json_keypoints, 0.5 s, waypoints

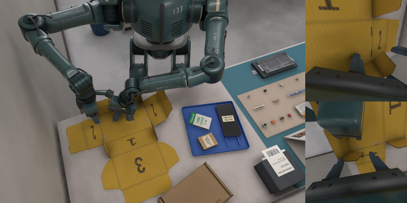R 444 -275 81, -1 -2 -100, 94 33 -2, 77. L 438 -200 16, 17 -44 -88, -1 -89 45, 0. Base. Camera 864 -18 865, -52 -2 -86, -2 100 -1
{"right": {"points": [445.5, -273.2, 200.5, 398.4, -291.1, 81.3, 490.1, -258.9, 79.8]}, "left": {"points": [417.2, -147.3, 121.8, 437.5, -209.2, 20.5, 437.6, -191.3, 11.6]}, "base": [0.0, 0.0, 0.000]}

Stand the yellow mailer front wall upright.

{"right": {"points": [485.4, -259.4, 191.8, 441.1, -275.9, 71.5, 531.8, -244.0, 72.1]}, "left": {"points": [416.5, -149.4, 107.9, 435.1, -209.8, 5.4, 435.2, -191.8, -3.2]}, "base": [-0.2, 0.0, -0.001]}
